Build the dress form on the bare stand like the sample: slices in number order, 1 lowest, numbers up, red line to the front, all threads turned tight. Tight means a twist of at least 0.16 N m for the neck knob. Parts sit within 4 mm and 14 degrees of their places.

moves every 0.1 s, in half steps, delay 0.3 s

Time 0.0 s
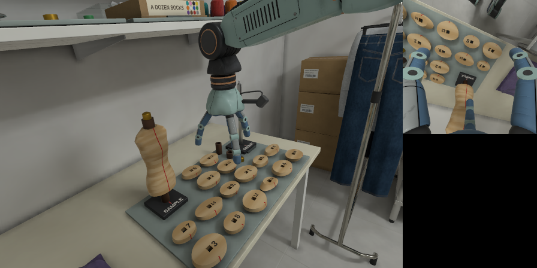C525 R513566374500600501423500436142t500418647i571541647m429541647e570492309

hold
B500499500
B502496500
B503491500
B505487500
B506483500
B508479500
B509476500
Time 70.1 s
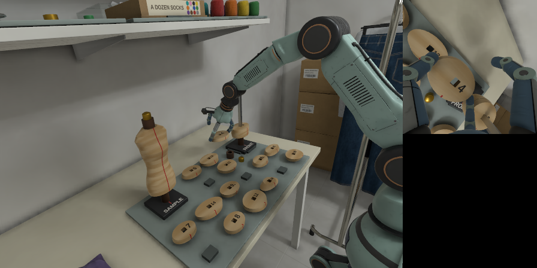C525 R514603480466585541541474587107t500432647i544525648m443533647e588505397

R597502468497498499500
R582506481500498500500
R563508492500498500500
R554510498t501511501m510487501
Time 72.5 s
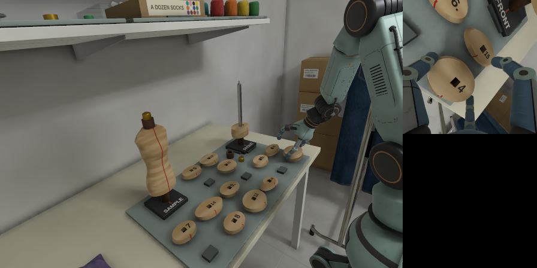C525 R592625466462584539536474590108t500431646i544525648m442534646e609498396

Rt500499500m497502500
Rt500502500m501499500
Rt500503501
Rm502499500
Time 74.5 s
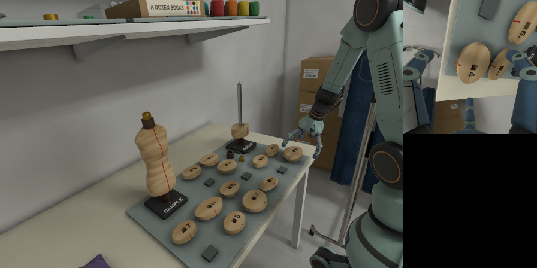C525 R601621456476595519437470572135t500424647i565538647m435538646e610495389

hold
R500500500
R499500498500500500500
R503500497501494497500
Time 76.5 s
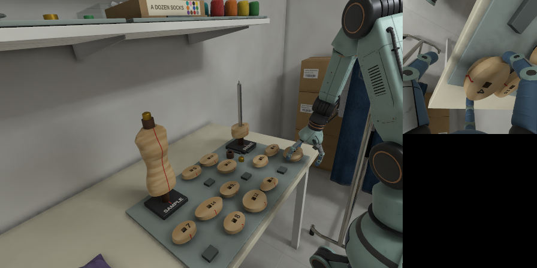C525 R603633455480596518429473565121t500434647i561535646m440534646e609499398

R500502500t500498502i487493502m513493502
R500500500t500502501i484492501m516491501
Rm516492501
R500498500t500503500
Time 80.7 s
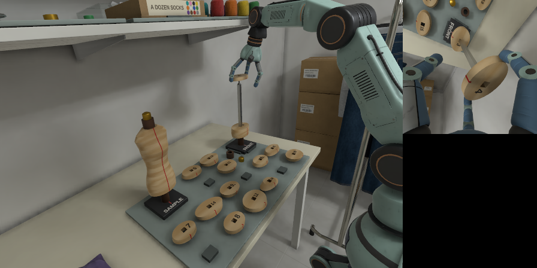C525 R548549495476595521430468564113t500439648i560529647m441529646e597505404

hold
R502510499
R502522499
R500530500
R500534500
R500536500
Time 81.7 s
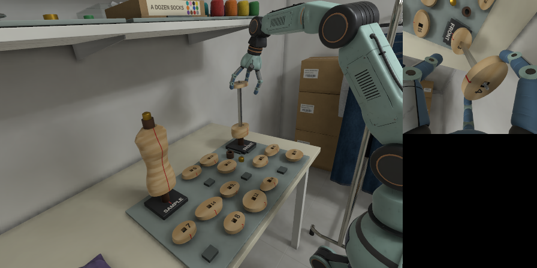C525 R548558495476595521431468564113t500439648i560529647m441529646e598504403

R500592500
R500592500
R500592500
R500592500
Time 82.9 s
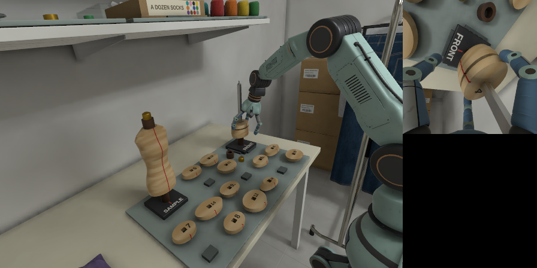C525 R547608495476595521430468564115t500436648i560529647m440528647e594510411

hold
Ri500501500m500502500
R502500499
R507496495
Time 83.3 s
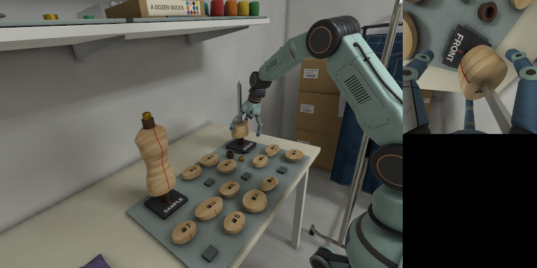C525 R548609495476595521431468564137t500424646i566538647m434537646e593511411

R512488487501498497500
R527476469502492495500
R536464451504486492500t500508500i494497500m507496500
R520458431506474487500t500513500i489494500m511493500
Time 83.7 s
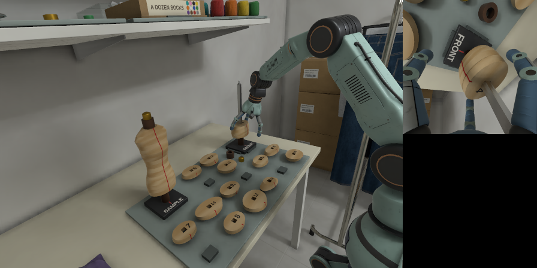C525 R549608494476595521430468564137t500423646i567538647m434539646e594509410

R489462421510462481500t500511500i490494500m511494500
R453474421511454477500t500507500i490494500m510494500
R426488431510454475500t500504500i490494500m511494500
R415496439508454474500t500504500i490494500m509494500
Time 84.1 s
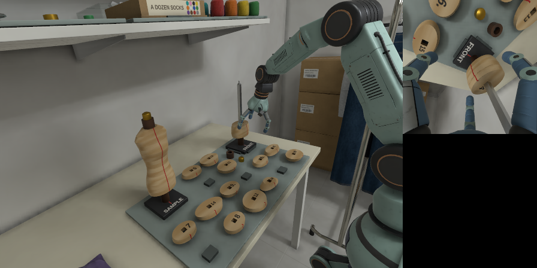C525 R553600482480595522419471551118t500433646i558534647m442534646e598503401

R411500442508454476500t500506500i496498500m505497500
R408506446508454476500t500508500i496498500m503498500
R407514448506454476500t500499500i498499500
R405524455506456476500t500500501i492496500m507496500
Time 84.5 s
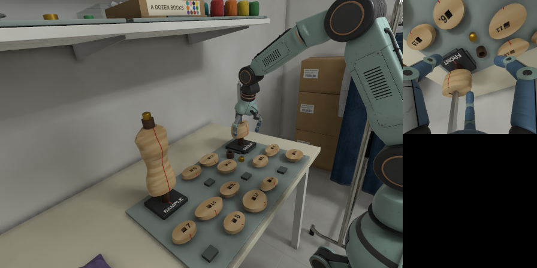C525 R538598468490597524403486518096t500440646i547527647m454527646e595500393

R409530460505458479500t500503500i499500500m501500500
R407536465503458480500t500506500m499501500
R410542473503462480500t500501500i501501500m499501500
R411550477503464480500t500502500i501501500m498501500
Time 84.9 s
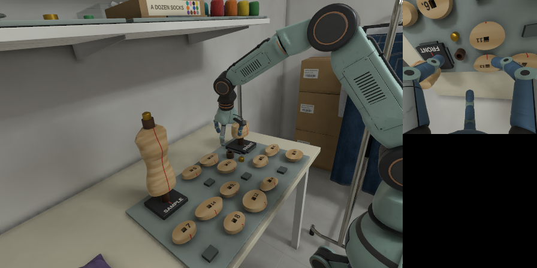C525 R515603456500596528402506479086t500444647i542524647m458524646e580507394

R412554480501464480500
R416552483501466480500i501500500
R424546485500470483500
R445534488500478489500
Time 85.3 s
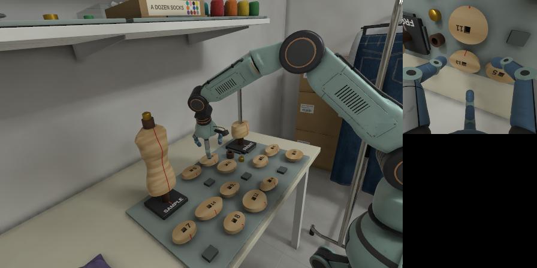C525 R495613451507595531415522453087t500447647i544526647m456526646e562521396

R466522495502486495500
R485508499
R497502499500498500500
hold
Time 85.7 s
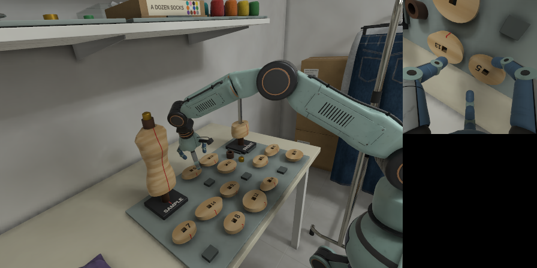C525 R482620449511594533427530439087t500448647i544525647m456526646e551534396

hold
R500512500
R500526500500498500500
R500534500
R500534500
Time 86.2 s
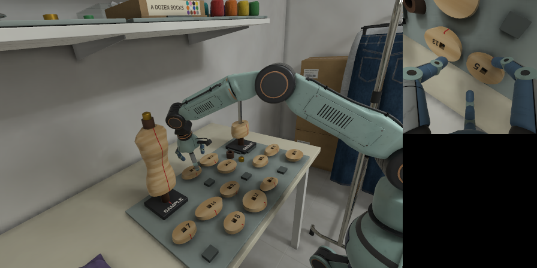C525 R482621448511594533427531439087t500448647i544525647m456526646e550535396

R500532500
R500528500
R500520500
R500512500t500506500i495497500m505497500
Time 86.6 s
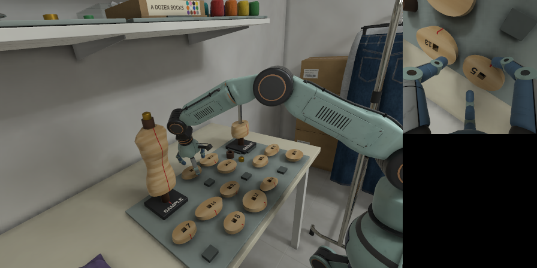C525 R482628448511594533428531438087t500448647i544525647m456526646e549538396

R501506502t500512500i490494500m510494500
Rt500512500m510494500
Rt500499500i497499500m503499500
Rt500499499i492498499m507498499
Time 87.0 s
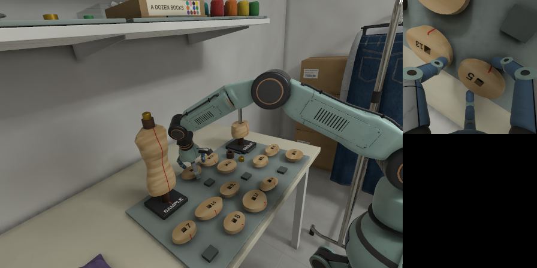C525 R482632448511594533428531438082t500451647i542524647m457525647e548539397

Rt500501499i489496498m511496498
Rt500504499
hold
hold
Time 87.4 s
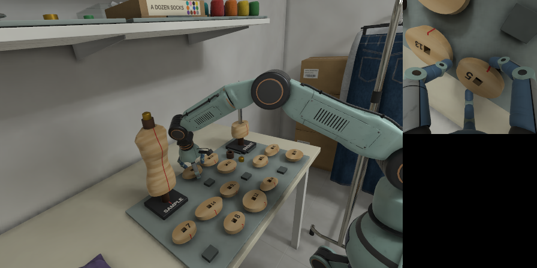C525 R482632449511594533428531438075t500457646i541521647m458522647e548539397

hold
R500498500
R500496500
R500494500
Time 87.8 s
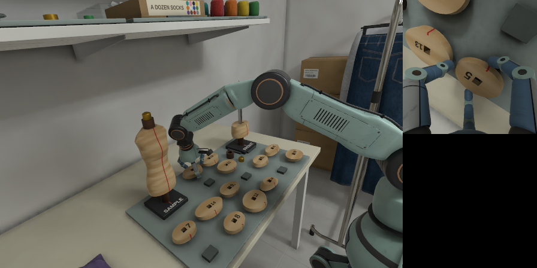C525 R482632449511594533428531438071t500460646i541520647m459520646e548539397

R500492500
R500492500
hold
hold
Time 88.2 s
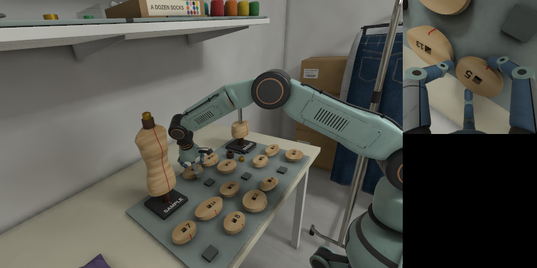C525 R482631449511594533428531438070t500460646i540519646m460520646e549539397

hold
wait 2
R495500498499500496500
R492498494496502495500
R492498494496502495500
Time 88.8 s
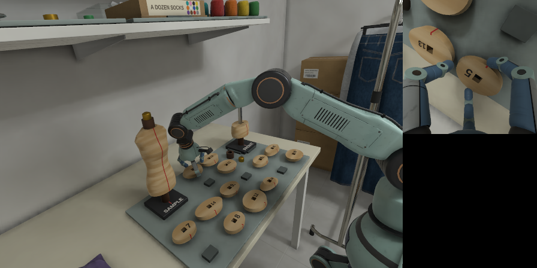C525 R482630449511594533428531438069t500460646i539519646m461519646e549538397

R495498498497500497500
Rt500497500i495501499m505500499
R499500498499500498500t500492501i501504500m499504500
Rt500490501i506506501m494506501
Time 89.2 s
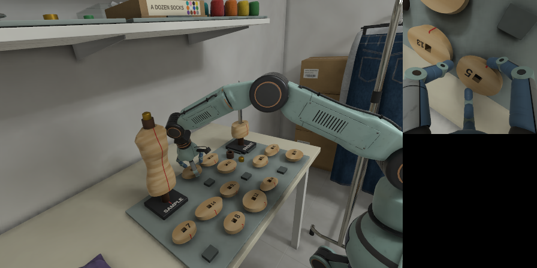C525 R480630448514594531428531438069t500460646i539519646m461519646e547542397

Rt500492501i507506501m493506501
Rt500496500i505504500
hold
Rm500501500
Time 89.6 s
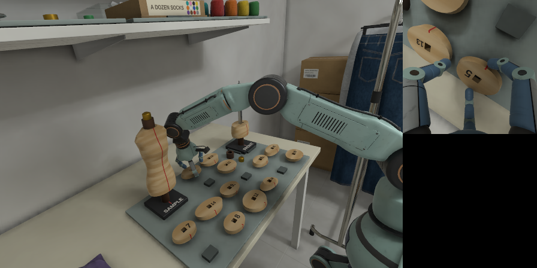C525 R480630447515594531429532438080t500451647i541523647m459523647e546543397

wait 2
R503504503501500502500
R504508505504500505500
R504508505504498505500
R503508503501498504500
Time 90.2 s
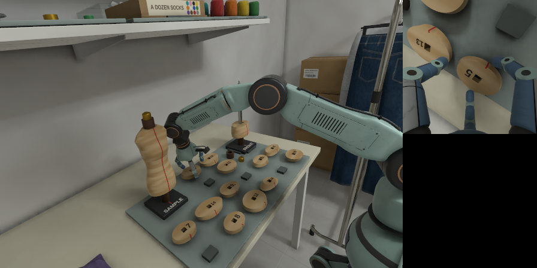C525 R481630448515594531428532438087t500449647i545526647m456526647e546542397

R503506503501500504500
R503504503t500506500i495497500m505497500
Rt500512500i490494500m510494500
R501502502t500511500i490494500m510494500
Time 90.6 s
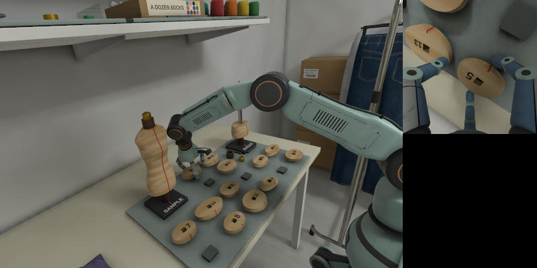C525 R481632448512594532428530438087t500449647i545526647m456526647e547541397

Rt500499500i497499500m503499500
Rt500499499i493498499m507498499
Rt500502499i489496498m511496498
R500500500
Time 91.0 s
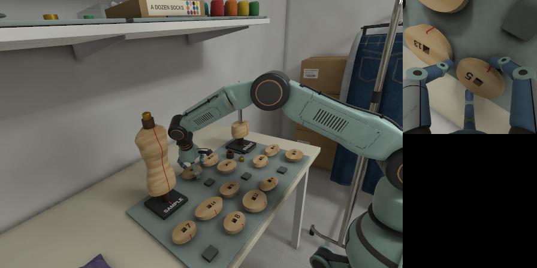C525 R482632449511594533428530438074t500459647i542522647m458522647e548540397

hold
hold
R500498500
hold
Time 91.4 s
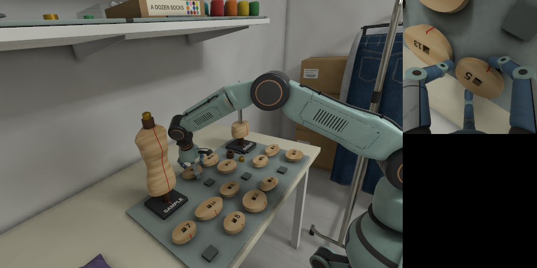C525 R482633449511594533428530438072t500460646i541520646m459520647e548540397

R500496500
R500496500
R500494500
R500492500
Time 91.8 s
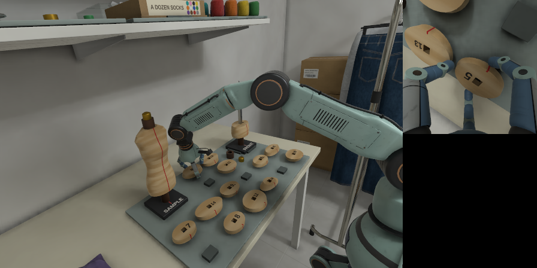C525 R482632449511594533428530438072t500460646i541520646m459520647e548540397

R500494500
hold
hold
hold
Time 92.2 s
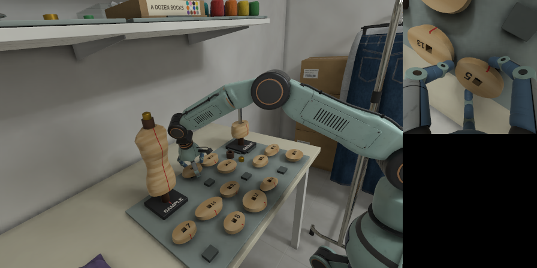C525 R482631449511594533428530438072t500460646i541520646m459520647e548539397

R508480497
R521464494500498500500
R554468489
R581486484501498502500
R597494480499496503500
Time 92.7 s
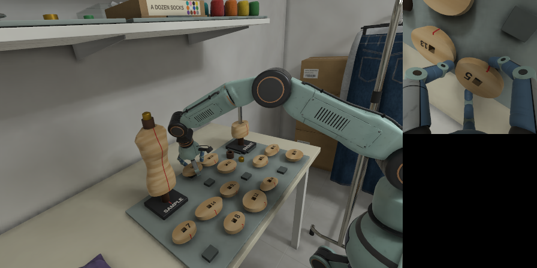C525 R484627448511594533428530437072t500460646i541520646m459520647e551535396

R599498480498496501500
R599500480497498499500
R599500480497496499500
R599500480
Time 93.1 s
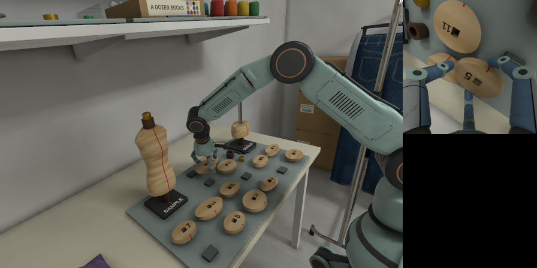C525 R501625445508594533429529436072t500460646i541520646m459520647e560522394

R599498480498498501500
R596498478497496499500
R593502480
R565520485499498498500
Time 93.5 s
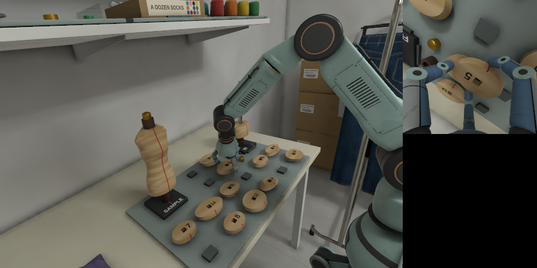C525 R522625440507594533431528434072t500460646i541520646m459520647e574510392

R534536494
R512536498
R504526499
R500512500t500498500i492499499m507499499
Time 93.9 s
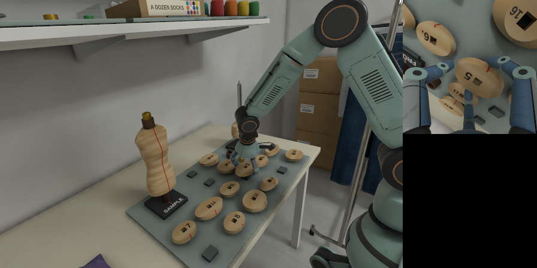C525 R539628436506594532432528432072t500460646i541520646m459520647e584503389

Rt500493501i498503500m502502500
Rt500490501i501505500m498505500
Ri502505500
Rm499504500
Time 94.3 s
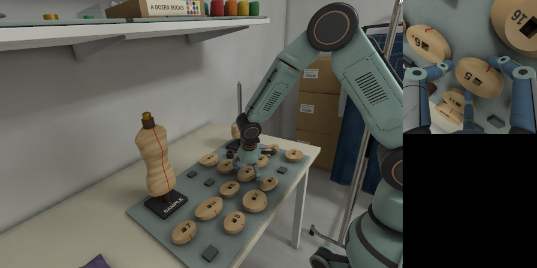C525 R540633436507594532432528432073t500459646i541520646m459520647e581505391

Rt500496500i504504500m497504500
R499498498507502495500i503502500m497502500
R501494497515504488500
R499494496521506482500
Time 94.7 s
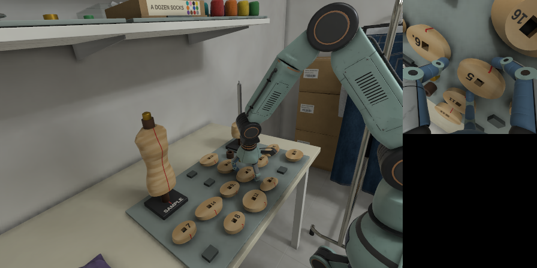C525 R540633436507594532432528432086t500450647i544526646m456526647e581505391

R497494497522506479500
R496494495524506479500
R496496495526506478500
R495498493526506478500
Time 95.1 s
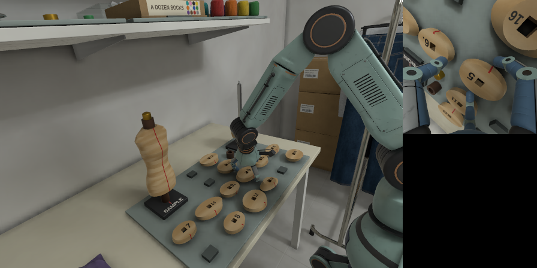C525 R540631436519588544434545440090t500448647i546527646m454527647e576507389

R494498494524506477500
R494498494524504477500
R495498493524504479500
R494500494524506479500
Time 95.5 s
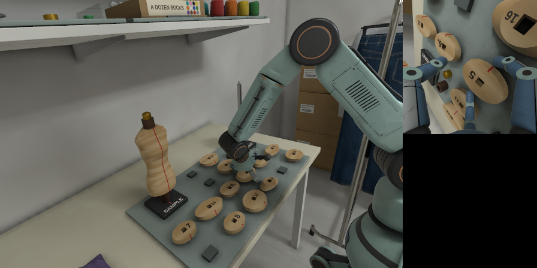C525 R540630435536574558441566453090t500448647i546527646m454527647e566513387

R494500494524506479500
R496500495519504483500
R499500496515502488500
R499502498
